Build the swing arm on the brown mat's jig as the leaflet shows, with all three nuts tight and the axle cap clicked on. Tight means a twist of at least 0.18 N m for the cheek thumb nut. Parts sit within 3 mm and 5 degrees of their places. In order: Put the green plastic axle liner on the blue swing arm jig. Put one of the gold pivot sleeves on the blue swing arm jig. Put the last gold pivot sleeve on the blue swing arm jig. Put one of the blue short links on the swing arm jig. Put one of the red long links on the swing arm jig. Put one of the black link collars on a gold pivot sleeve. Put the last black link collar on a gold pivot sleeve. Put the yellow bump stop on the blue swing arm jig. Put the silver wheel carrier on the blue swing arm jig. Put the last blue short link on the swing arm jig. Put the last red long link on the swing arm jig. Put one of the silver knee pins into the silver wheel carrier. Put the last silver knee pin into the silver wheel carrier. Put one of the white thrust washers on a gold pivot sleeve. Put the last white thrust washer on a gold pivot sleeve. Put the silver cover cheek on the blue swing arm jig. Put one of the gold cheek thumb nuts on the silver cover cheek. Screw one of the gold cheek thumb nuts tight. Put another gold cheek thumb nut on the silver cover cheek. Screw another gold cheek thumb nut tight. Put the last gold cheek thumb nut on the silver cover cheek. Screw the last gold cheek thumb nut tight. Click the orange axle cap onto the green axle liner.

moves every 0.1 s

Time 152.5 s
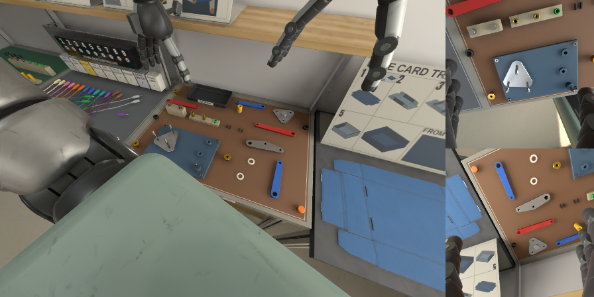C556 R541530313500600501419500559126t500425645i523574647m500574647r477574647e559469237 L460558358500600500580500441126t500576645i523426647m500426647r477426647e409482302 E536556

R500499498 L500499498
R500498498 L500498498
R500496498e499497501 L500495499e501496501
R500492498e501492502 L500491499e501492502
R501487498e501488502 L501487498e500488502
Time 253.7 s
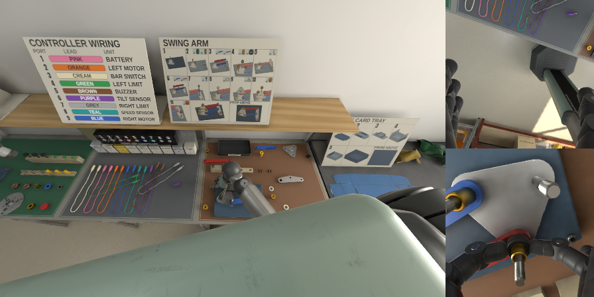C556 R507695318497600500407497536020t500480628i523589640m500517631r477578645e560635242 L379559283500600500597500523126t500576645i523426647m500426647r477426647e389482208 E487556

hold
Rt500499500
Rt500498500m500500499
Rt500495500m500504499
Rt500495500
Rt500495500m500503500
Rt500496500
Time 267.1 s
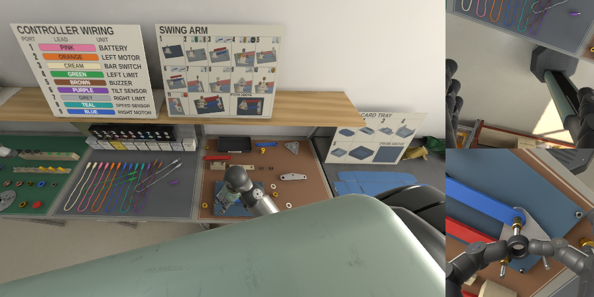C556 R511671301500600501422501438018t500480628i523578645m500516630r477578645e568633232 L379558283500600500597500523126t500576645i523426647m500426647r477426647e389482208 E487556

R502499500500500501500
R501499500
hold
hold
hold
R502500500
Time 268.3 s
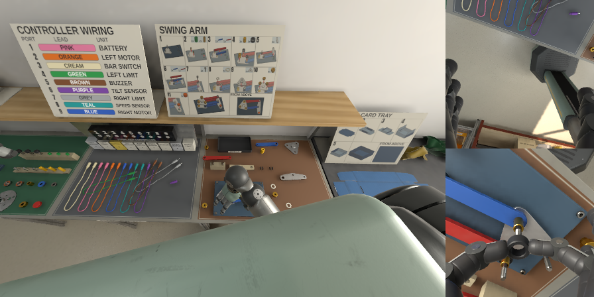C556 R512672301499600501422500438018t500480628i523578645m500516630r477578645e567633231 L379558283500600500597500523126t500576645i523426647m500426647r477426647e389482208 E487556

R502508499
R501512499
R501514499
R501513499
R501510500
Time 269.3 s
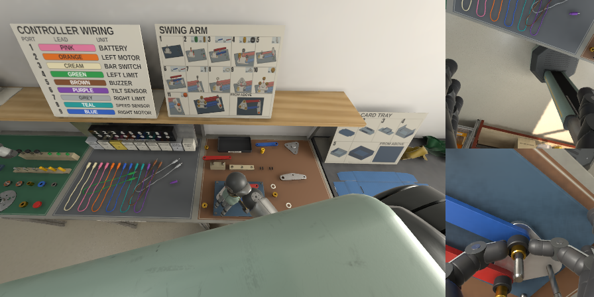C556 R512685301499600501422500438018t500480628i523578645m500516630r477578645e570632230 L379558283500600500597500523126t500576645i523426647m500426647r477426647e388482208 E487556

hold
hold
Rt500505498m500492497
Rt500500499m500499500
Rt500499500m500501500
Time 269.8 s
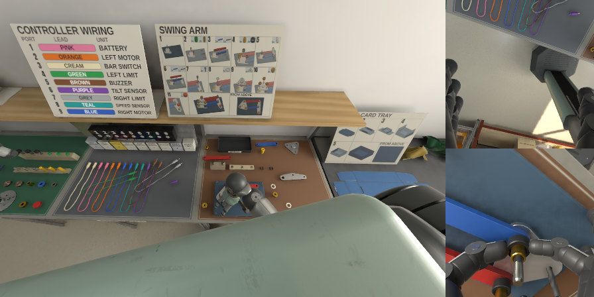C556 R512685301499600501422500438019t500480628i523578645m500516631r477578645e570632230 L379558283500600500597500523126t500576645i523426647m500426647r477426647e388482208 E487556

R501500500t500499500
Rt500499500m500500499
Rt500499500m500501500
Rt500496500m500504499
Rt500495500m500504500
Rt500497500i500503499r500503499
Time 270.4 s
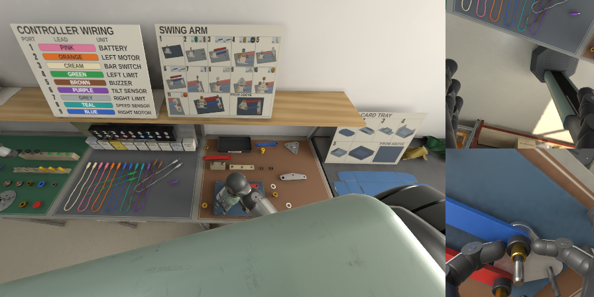C556 R512685301499600501422500438027t500476628i523578645m500520630r477578645e570632230 L379558283500600500597500523126t500576645i523426647m500426647r477426647e388482208 E487556

Rt500500501i500512493r500513493
Ri500516491r500516491
Ri500516490m500501500r500516489
Ri500513491r500511491
Ri500508493r500508493
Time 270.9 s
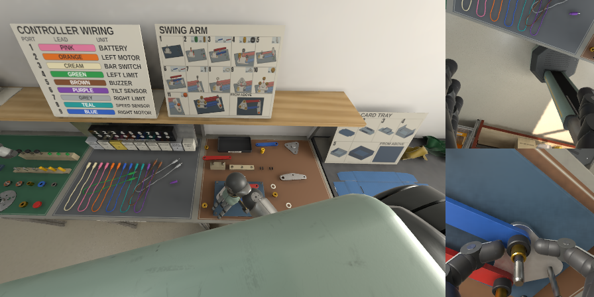C556 R512685301499600501422500438029t500476629i523597634m500522630r477596634e570632230 L379558283500600500597500523126t500576645i523426647m500426647r477426647e388482208 E487556

Ri500505496r500506496
R501495499t500498500m500502501r500503498
R501487499r500502499
R501482499m500502500
R501480499
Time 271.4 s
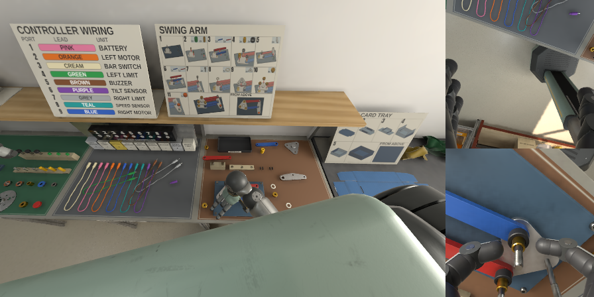C556 R512681301498600501422499438032t500474629i523602630m500524631r477603629e569632230 L379558283500600500597500523126t500576645i523426647m500426647r477426647e388482208 E487556

R501480500
R501480500i500500499
R509481506503505500500
R522484518506512499500i500501499
R534486528509518499500
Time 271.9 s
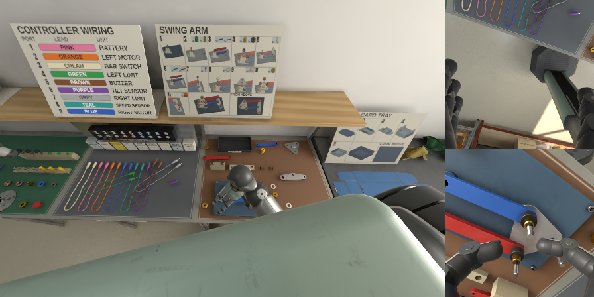C556 R516671305499600506417503445033t500474629i523599632m500525630r477603629e570633231 L379559283500600500597500523126t500576645i523426647m500426647r477426647e389482208 E487556

R541485534512522500500i500503498
R543484536513523501500i500503497
R543484536513523502500i500502498
R541491538510513501500
R538503541506496499500
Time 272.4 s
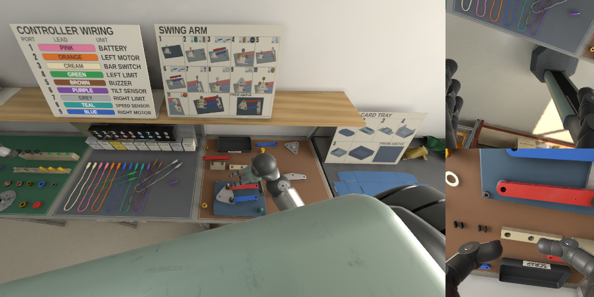C556 R538663326503596526402508480033t500473629i523602629m500525630r477603629e578631233 L379558283500600500597500523126t500576645i523426647m500426647r477426647e388482208 E487556

R534514544503483496500
R533521545501474494500
R532524545500470494500
R532525544500469495500
R532524545501469494500
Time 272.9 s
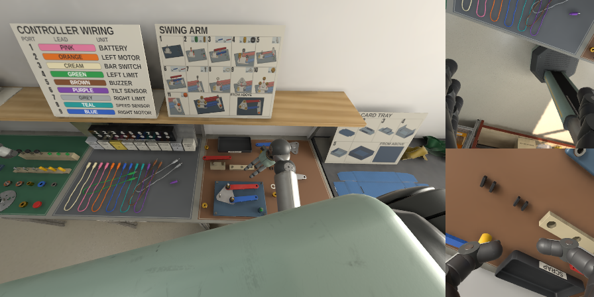C556 R556674350498596528422516440033t500473629i523603629m500525630r477603629e552635245 L379559283500600500597500523126t500576645i523426647m500426647r477426647e389482208 E487556

R531524545501469494500
R527521541499470494500
R517516535496473494500
R504509528492478494500
R492501520487483494500
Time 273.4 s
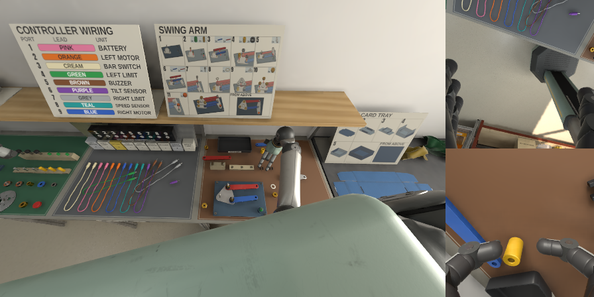C556 R566684371495598520463517408033t500473629i523603629m500525630r477603629e555633271 L379558283500600500597500523126t500576645i523426647m500426647r477426647e388482207 E487556

R486497513486486495500
R487497509488489496500
R491497506491493497500
hold
hold
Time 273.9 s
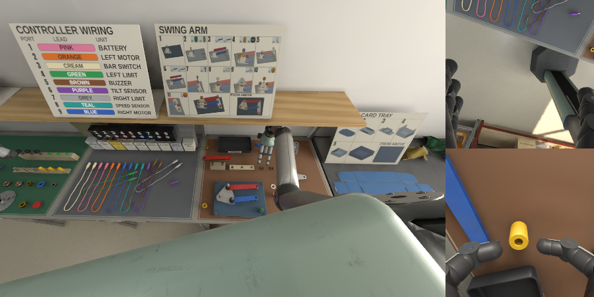C556 R561683375501600500480500402033t500473629i523603629m500525630r477603629e558628285 L379558283500600500597500523126t500576645i523426647m500426647r477426647e389482207 E487556

hold
hold
hold
R499505500
R499509501
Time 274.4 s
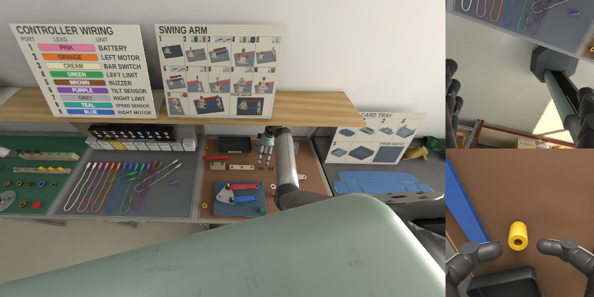C556 R561684375500600500480500402033t500473629i523603629m500525630r477603629e558628286 L379558283500600500597500523126t500576645i523426647m500426647r477426647e388482207 E487556

R500510501
R501510500
R501506499
hold
hold
hold
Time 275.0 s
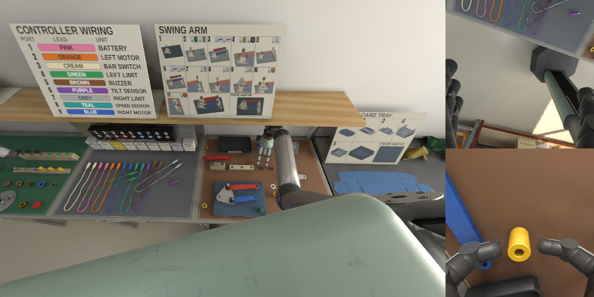C556 R561688375501600500480501402033t500473629i523603629m500525630r477603629e559628286 L379558283500600500597500523126t500576645i523426647m500426647r477426647e388482207 E487556

hold
Rt500504500m500497500
Rt500505500m500495500
Rt500505500
Rm500495500
Rt500503500m500495500
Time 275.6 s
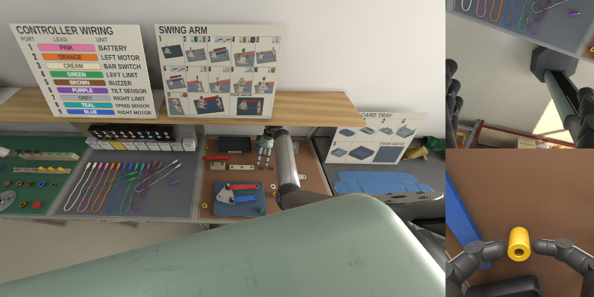C556 R561688375500600500480501402023t500478629i523603629m500519630r477603629e559628286 L379558283500600500597500523126t500576645i523426647m500426647r477426647e388482207 E487556

Rm500495500
Rt500503499m500495500
Rt500501499m500498500
Rt500502498i500499501m500496498r500499501
Rt500504497i500494505m500492495r500496503
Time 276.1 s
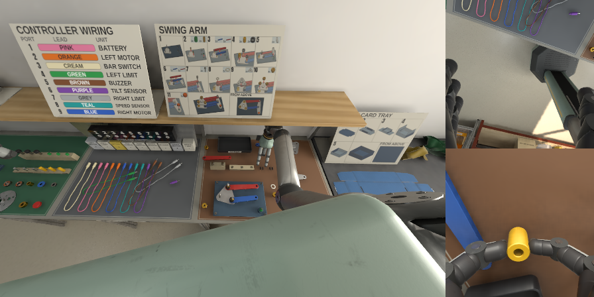C556 R561688375500600500480501402017t500480629i523602629m500515630r477602629e559628286 L379558283500600500597500523126t500576645i523426647m500426647r477426647e388482207 E487556

Rt500506496m500489493r500493506
Rt500506497i500494505r500494505
Rt500507497i500494505m500489495r500494505
Rt500507498i500494505r500494505
Ri500493505r500493505
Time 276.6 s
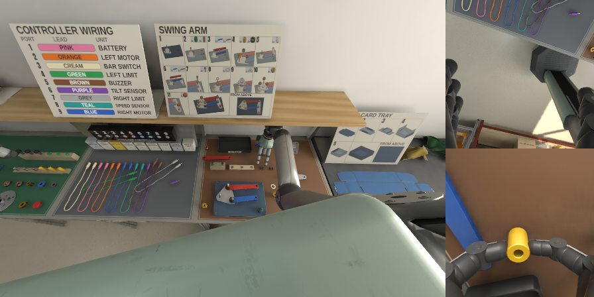C556 R561688375500600500480501402015t500481628i523593637m500514630r477593637e559628286 L379558283500600500597500523126t500576645i523426647m500426647r477426647e388482207 E487556

hold
hold
R501493499i500497502m500488494
R501489496i500496502
R502492477503504502500
